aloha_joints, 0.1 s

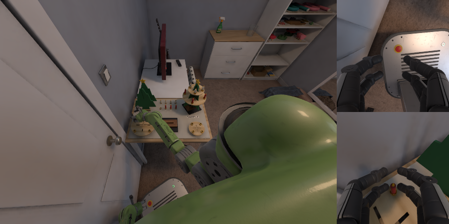R joints -4 -1 23 70 40 -45 68, 672 -85 850, 77 35 -53, 41 -91 0, 18, tips 18 -17 147, 18 16 147, -18 16 147, -18 -16 146. L joints -3 -31 25 38 18 -34 87, 155 174 480, 5 -8 -100, -11 -99 8, 39, tips 18 28 147, 18 -28 147, -18 -28 147, -18 28 147. Torso joints 737. Base. Head -31 53. Camera 95 -38 1576, 51 -31 -80, -52 -86 0
[-0.054, -0.546, 0.443, 0.660, 0.314, -0.593, 1.526, 0.31, 0.018, 0.028, 0.147, 0.018, -0.028, 0.147, -0.018, -0.028, 0.147, -0.018, 0.028, 0.147, -0.065, -0.025, 0.408, 1.214, 0.694, -0.783, 1.187, 0.14, 0.018, -0.017, 0.147, 0.018, 0.016, 0.147, -0.018, 0.016, 0.147, -0.018, -0.016, 0.146, 0.737, 0.000, 0.000, 0.000, -0.544, 0.926]

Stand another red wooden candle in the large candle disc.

[-0.054, -0.546, 0.443, 0.661, 0.314, -0.593, 1.526, 0.31, 0.018, 0.028, 0.147, 0.018, -0.028, 0.147, -0.018, -0.028, 0.147, -0.018, 0.028, 0.147, -0.062, -0.052, 0.453, 1.254, 0.684, -0.846, 1.242, 0.18, 0.018, -0.020, 0.147, 0.018, 0.019, 0.147, -0.018, 0.019, 0.147, -0.018, -0.019, 0.146, 0.737, 0.000, 0.000, 0.000, -0.542, 0.926]
